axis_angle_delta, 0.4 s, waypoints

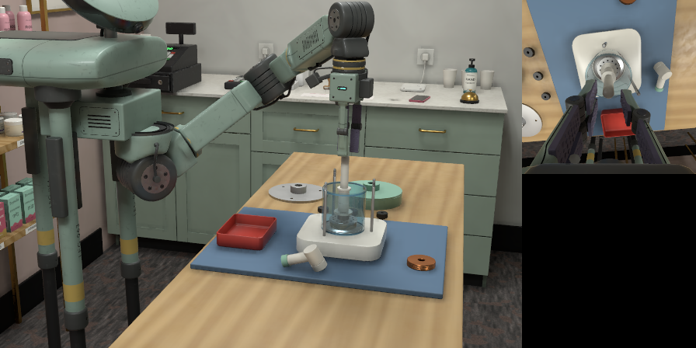R 682 -42 227, 0 0 -100, -12 -99 0, 30. Base. Camera 879 -1408 564, -25 93 -28, 96 26 0

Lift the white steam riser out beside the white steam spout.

position: 0.0 0.0 -6.4; rotation: -0.02 0.95 -0.30 0.1
base: 0.0 0.0 0.0
